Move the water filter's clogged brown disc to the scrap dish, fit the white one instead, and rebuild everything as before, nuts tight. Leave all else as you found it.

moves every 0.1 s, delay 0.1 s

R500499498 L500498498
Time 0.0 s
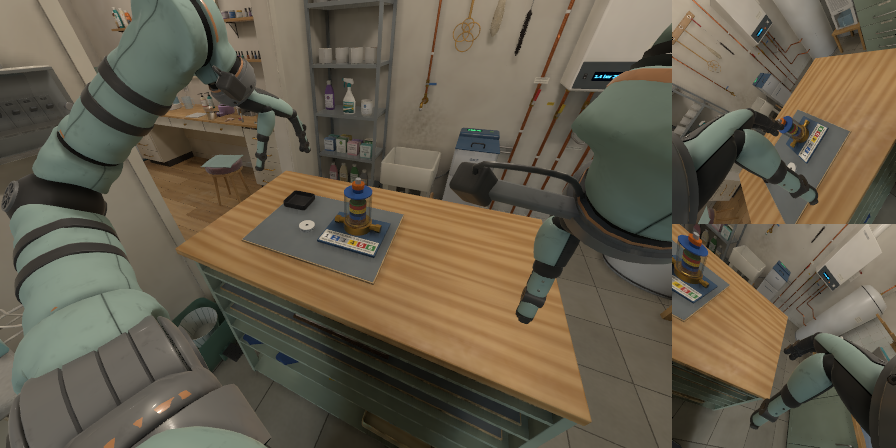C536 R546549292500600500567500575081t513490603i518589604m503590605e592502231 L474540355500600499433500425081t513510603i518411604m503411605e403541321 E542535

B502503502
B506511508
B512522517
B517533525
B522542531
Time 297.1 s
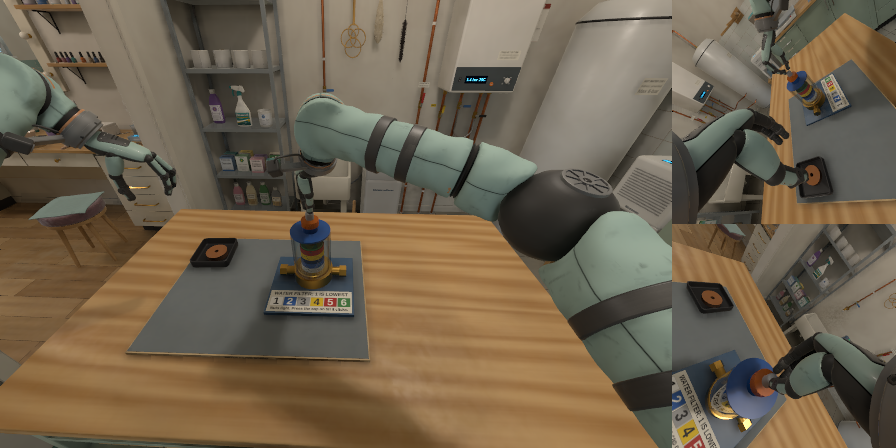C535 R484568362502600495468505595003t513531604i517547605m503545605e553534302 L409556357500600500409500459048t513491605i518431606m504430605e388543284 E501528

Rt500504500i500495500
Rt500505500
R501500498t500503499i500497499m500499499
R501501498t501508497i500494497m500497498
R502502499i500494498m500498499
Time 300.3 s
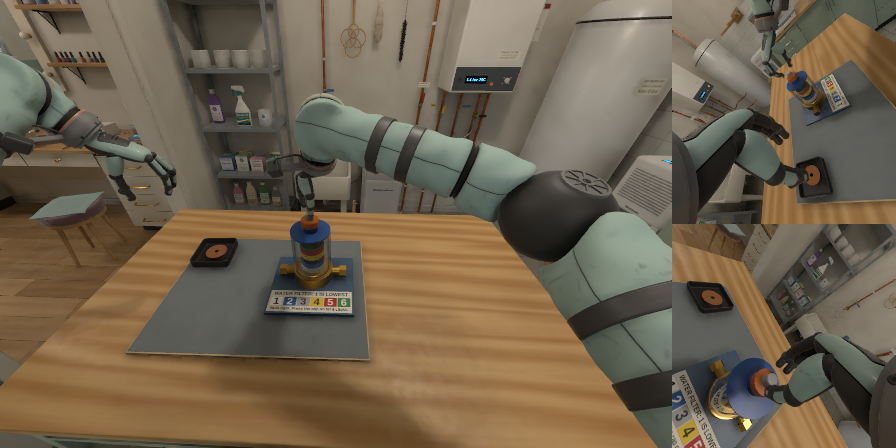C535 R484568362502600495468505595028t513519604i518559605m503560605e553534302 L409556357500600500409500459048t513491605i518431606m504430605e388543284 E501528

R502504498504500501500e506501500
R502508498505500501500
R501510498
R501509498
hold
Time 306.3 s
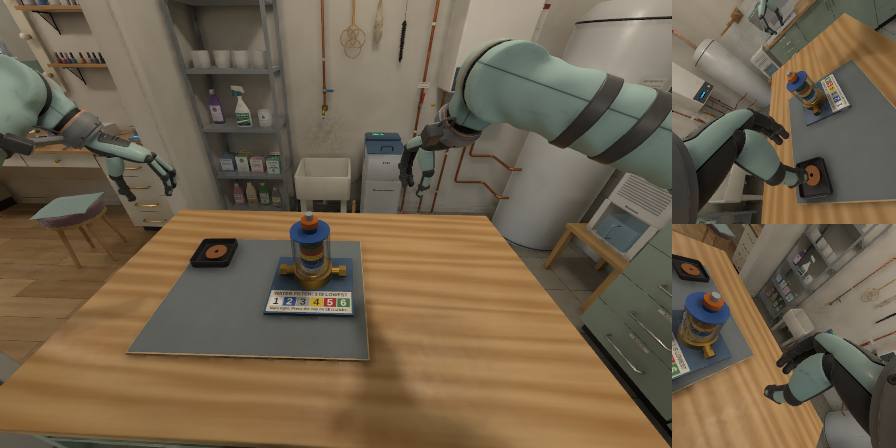C535 R533552354500600500468500595028t513519605i518560605m504559605e598528288 L409556357500600500409500459048t513491605i518431606m504430605e387543284 E501528

hold
hold
hold
hold
hold
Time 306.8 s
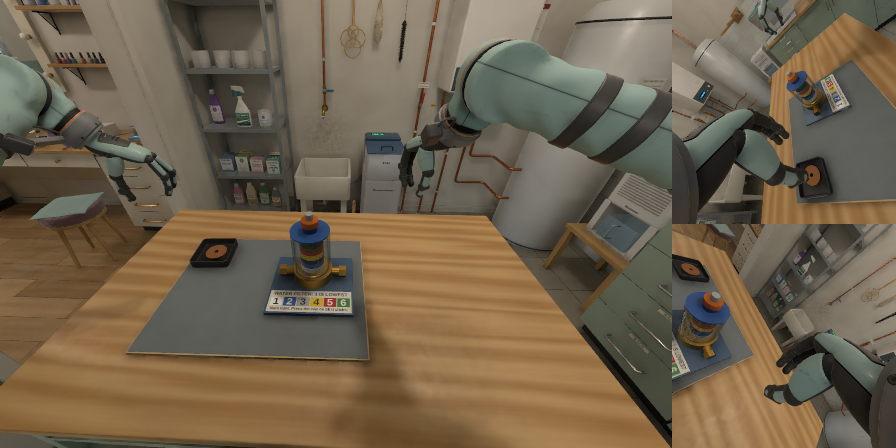C535 R533552354500600500468500595028t513519605i518560605m504559605e598528288 L409557357500600500409500459048t513491605i518431606m504430605e387543284 E501528

done
